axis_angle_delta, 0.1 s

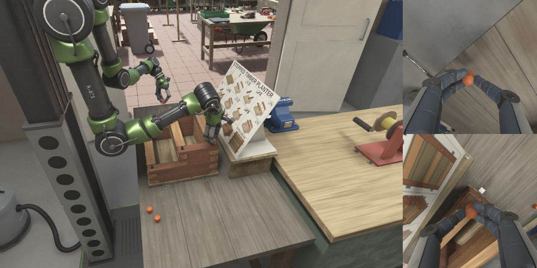R 486 -149 1017, -1 0 -100, -71 -71 1, 12, tips 0 -15 145, 12 14 146, -12 15 147. L 354 507 875, 1 0 -100, 71 -70 0, 10, tips 0 14 144, 12 -13 146, -12 -14 147. Base. Camera 230 -921 1626, 21 78 -59, 97 -25 1

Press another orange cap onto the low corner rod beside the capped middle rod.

right position: 0.0 -0.1 1.5; rotation: 0.45 -0.88 -0.12 0.2; gripper: 1.6; thumb: 0.0 -0.2 -0.1; index: 0.0 0.3 -0.1; middle: 0.0 0.3 -0.1
left position: 0.1 -0.4 5.9; rotation: 0.60 0.80 0.00 0.5; gripper: 0.0; thumb: 0.0 -2.3 -1.1; index: 0.0 1.9 -0.9; middle: 0.0 2.3 -1.1
base: 0.0 0.0 0.0
